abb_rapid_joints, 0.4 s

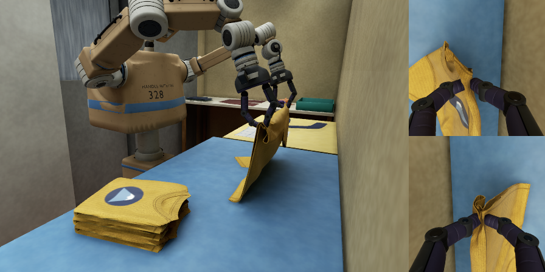R joints 123 12 -113 65 -74 17 -37, 571 -198 1041, 37 1 -93, -93 -1 -37, 1, tips 0 -1 144, 0 16 145. L joints 120 17 -106 68 -79 10 -39, 564 221 1042, 38 1 -92, 92 1 38, 0, tips 0 -2 143, 0 -19 144. Torso joints 452. Base. Camera 719 -834 1169, -44 86 -26, 89 46 2
T_ROB_R: MoveAbsJ [122.7,12.0,-113.1,64.6,-73.9,16.8,-37.4], vmax, fine, tool0;
T_ROB_R: g_MoveTo 0.7;
T_ROB_R: Set_thumb [0.0,-1.4,144.3];
T_ROB_R: Set_index [0.0,15.9,144.9];
T_ROB_L: MoveAbsJ [120.5,17.2,-105.9,68.0,-79.2,10.2,-38.6], vmax, fine, tool0;
T_ROB_L: g_MoveTo 0.0;
T_ROB_L: Set_thumb [0.0,-2.4,143.2];
T_ROB_L: Set_index [0.0,-18.6,144.1];
Set_torso [451.6];
Set_base [0.0,0.0,0.0];

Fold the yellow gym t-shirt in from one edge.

T_ROB_R: MoveAbsJ [119.3,12.2,-109.4,62.9,-76.1,13.5,-39.3], vmax, fine, tool0;
T_ROB_R: g_MoveTo 0.0;
T_ROB_R: Set_thumb [0.0,24.4,125.7];
T_ROB_R: Set_index [0.0,-25.0,118.8];
T_ROB_L: MoveAbsJ [116.9,17.5,-101.9,66.8,-81.3,6.6,-40.1], vmax, fine, tool0;
T_ROB_L: Set_thumb [0.0,-26.6,125.6];
T_ROB_L: Set_index [0.0,19.1,122.3];
Set_torso [493.6];
